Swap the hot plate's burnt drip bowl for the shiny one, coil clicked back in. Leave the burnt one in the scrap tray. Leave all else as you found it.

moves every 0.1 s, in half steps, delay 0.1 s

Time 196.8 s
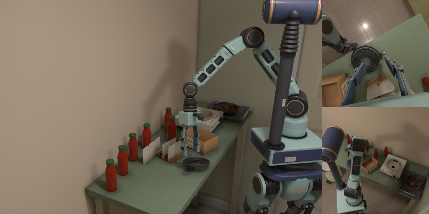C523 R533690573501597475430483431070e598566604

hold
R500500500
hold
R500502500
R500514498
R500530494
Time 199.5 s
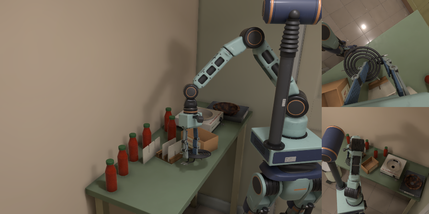C523 R533684571500597476422485439051e603562600

R511430558506526492500
R516464586506528492500
R518484604506530494500
R520496604506528494500
R518500602506528494500
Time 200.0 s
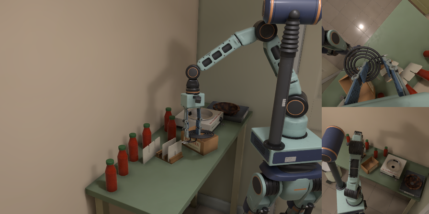C523 R537671591500598481408493461051e613557602

R518502606508528494500
R520500604508528496500
R520500602506528496500
R520500602506526496500
R518500608508528496500
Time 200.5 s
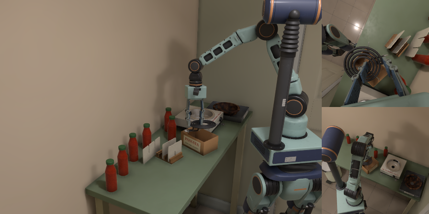C523 R543671619500599486401498487051e615557607

R520500606508528496500
R518500602506528498500
R518500604506528498500
R520498606506528498500
R520500602506528498500
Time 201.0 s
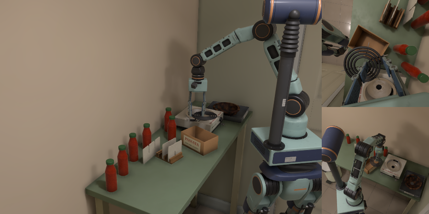C523 R548671648499600492401500513051e614559615

R520500604508528498500
R520500604508528498500
R518500602508528498500
R518500600506526500500
R518504592506524500500
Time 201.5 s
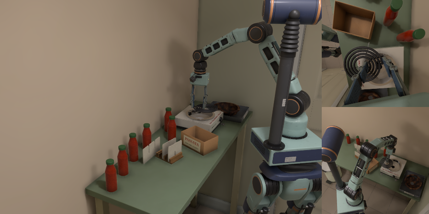C523 R554671676500600498408500539051e612565624

R513516562504516500500
R505524532504510500500
R500518510
hold
hold
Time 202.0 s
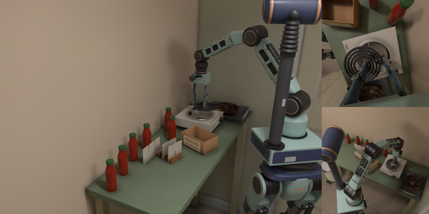C523 R556675688499600501413499549051e610568628

hold
hold
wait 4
R500516500498500498500
R500536500
R496548504496500496500
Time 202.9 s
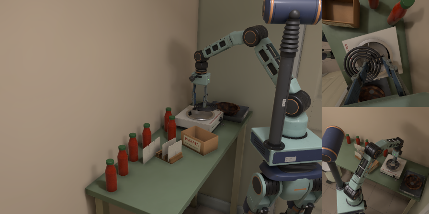C523 R557678688500600500413500549051e609570630

R492544506
R484528508
R478510510
R478500511
R482502510502500502500
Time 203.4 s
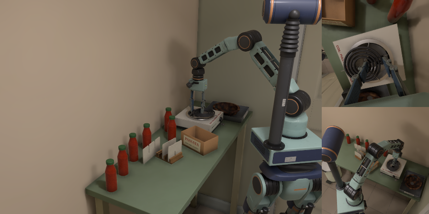C523 R553686690501600498413502548051e604576634

R484502510504500504500
R486500508502500504500
R490498504
hold
hold
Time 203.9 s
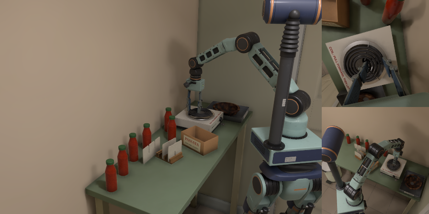C523 R549686692499600500413499549051e603577634

R492500504502500502500
R484500508502500504500
R478500511502500506500
R472500513504500506500
R472500513
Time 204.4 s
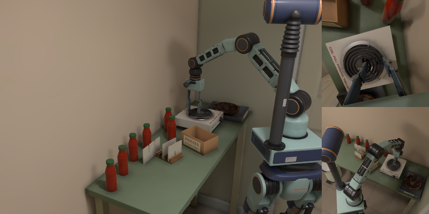C523 R549686692499600500413500549051e602578635

R474500511
R482500508504500506500
R490500504504500504500
R498500500502500502500
R504498496
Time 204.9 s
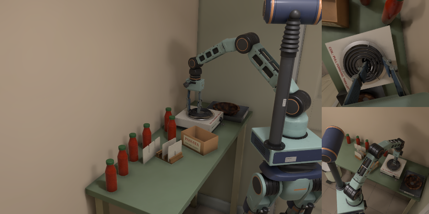C523 R549686692499600500413499549051e603577635

hold
R504498496500500500500
hold
hold
R504500496500500500519
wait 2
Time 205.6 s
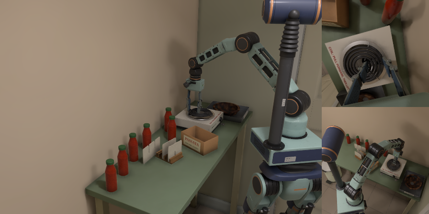C523 R549686692499600500413499549055e603577634

hold
R500498500
R500484500
R500464500
R504442498
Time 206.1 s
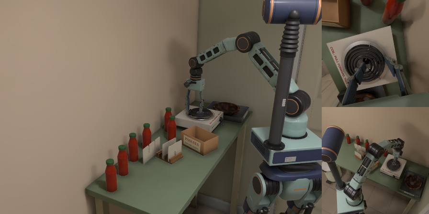C523 R550684692499600500413499549070e604575633

R512428494
R526426487
R538436481
R534454483
R522472489
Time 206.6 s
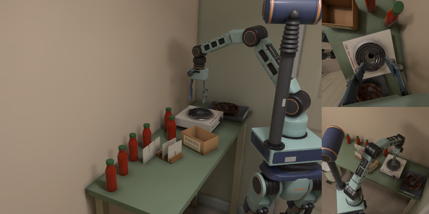C523 R556666688498600501413498549070e612566626

R510488494
R504498498
hold
R500500500
hold
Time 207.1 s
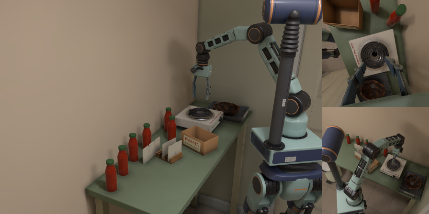C523 R558664687499600500413499549070e613564625

hold
hold
hold
hold
hold
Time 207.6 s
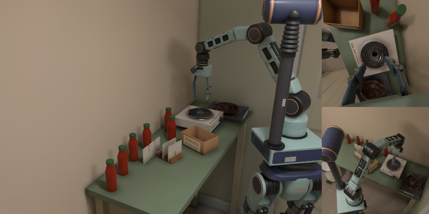C523 R558664687499600500413499549070e613564625

hold
hold
hold
hold
hold
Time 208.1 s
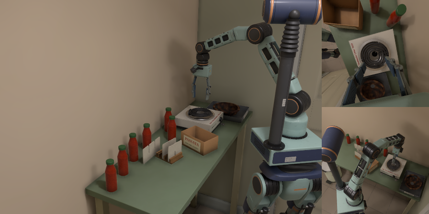C523 R558664687499600500413499549070e613564625

done
